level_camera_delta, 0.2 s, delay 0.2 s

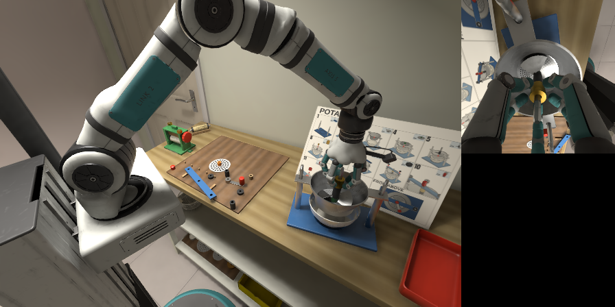R 300 462 492, 0 100 0, -100 0 4, 37, tips 0 -26 147, 25 -8 147, 16 22 147, -16 21 147, -25 -8 146. Base. Camera 1650, -5 56 83, 100 10 0

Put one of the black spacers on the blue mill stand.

R498447500500501500499t500500500i499500500m499499500r500500500l500500500
